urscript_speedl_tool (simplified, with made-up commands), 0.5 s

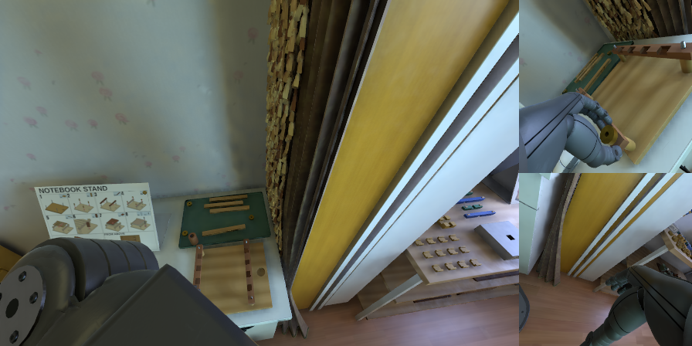R 312 862 -91, -3 100 -9, 31 10 95, 81, tips 13 -10 103, 18 89 104, 3 90 105, -11 90 102, -24 88 86. L -208 756 171, 1 100 0, -10 0 -99, 32, tips 12 -17 104, 19 -61 106, 5 -61 105, -8 -34 55, -18 -33 50. Base. Head 35 45. Camera 1596, 0 70 71, 100 0 0

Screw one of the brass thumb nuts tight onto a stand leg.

right: speedl(in_tool([-0.001, 0.001, 0.000, 0.00, 0.00, 0.00]), a=5)
right: rq_move(0)
right: set_thumb([0.000, 0.000, 0.000])
right: set_index([0.000, 0.000, 0.000])
right: set_middle([0.000, 0.000, 0.000])
right: set_ring([0.000, 0.000, 0.000])
right: set_little([0.000, 0.000, 0.000])
left: speedl(in_tool([0.000, 0.001, 0.000, -0.01, 0.00, -1.73]), a=5)
left: rq_move(154)
left: set_thumb([0.000, 0.000, 0.000])
left: set_index([0.000, 0.000, 0.000])
left: set_middle([0.000, 0.000, 0.000])
left: set_ring([0.000, 0.000, 0.000])
left: set_little([0.000, 0.000, 0.000])
set_base([0.000, 0.000, 0.000])
set_head([0.00, 0.00])
